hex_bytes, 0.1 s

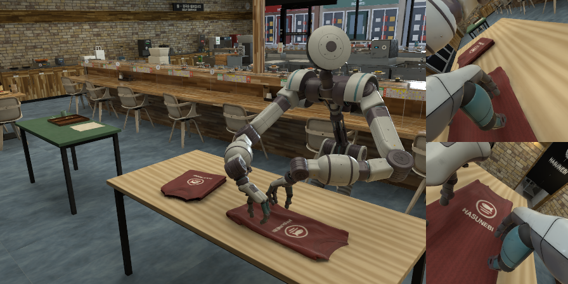R 180 847 1494, 1 100 0, 69 0 -72, 51, tips 22 22 154, 30 93 155, 6 94 155. L 309 846 1621, 1 100 0, 69 0 -72, 50, tips 21 -23 153, 30 -93 155, 6 -94 155. Base. Camera 909, -1 30 95, 100 4 0

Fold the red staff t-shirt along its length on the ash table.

7FA7FD832800800800927800800800800800800800800800804803836800800800941800800800800800800800800800800800800
